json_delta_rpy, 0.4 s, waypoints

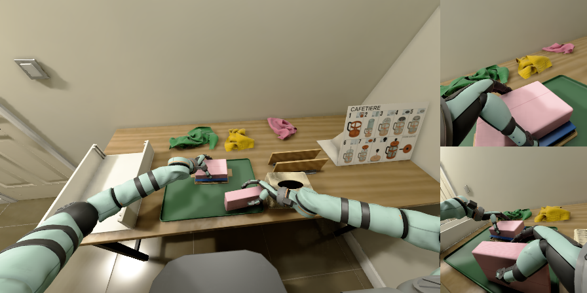R 352 -130 907, -12 86 -50, 99 14 0, 53, tips 13 6 104, 17 72 105, 3 72 105. L 514 7 873, 0 -56 -83, -100 2 -2, 81, tips 13 14 101, 17 -85 105, 3 -84 105. Base. Head -4 43. Camera 105 -7 1445, 69 -5 -73, -7 -100 0

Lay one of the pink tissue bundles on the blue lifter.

{"right": {"position": {"x": 0.2, "y": 0.2, "z": 0.2}, "grip": 0.46, "thumb": {"thumb_x": 0.1, "thumb_y": 8.3, "thumb_z": 0.0}, "index": {"index_x": 0.0, "index_y": -8.9, "index_z": 0.0}, "middle": {"middle_x": 0.0, "middle_y": -8.9, "middle_z": 0.1}}, "left": {"position": {"x": 0.0, "y": 0.3, "z": -0.8}, "rotation": {"roll": 0.0, "pitch": 0.2, "yaw": 0.0}, "thumb": {"thumb_x": -0.6, "thumb_y": 3.2, "thumb_z": -1.3}, "index": {"index_x": 0.9, "index_y": -4.5, "index_z": -0.6}, "middle": {"middle_x": -0.5, "middle_y": -2.6, "middle_z": 0.4}}, "base": {"forward": 0.0, "left": -0.1, "turn_left": 0.0}}
